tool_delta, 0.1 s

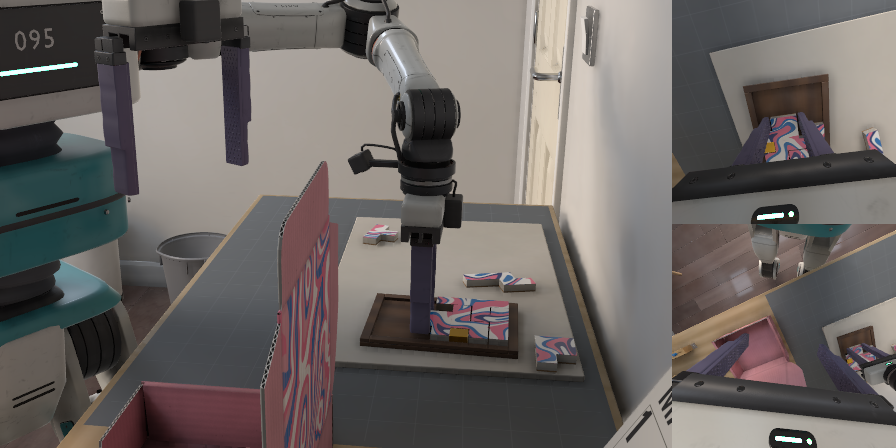R -148 210 806, 0 100 0, 64 0 77, 128. L 109 459 1006, 0 100 0, 19 0 98, 52. Base. Camera 491, 0 32 95, 100 0 0

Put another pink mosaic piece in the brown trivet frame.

L500501491500500500500 B500500500
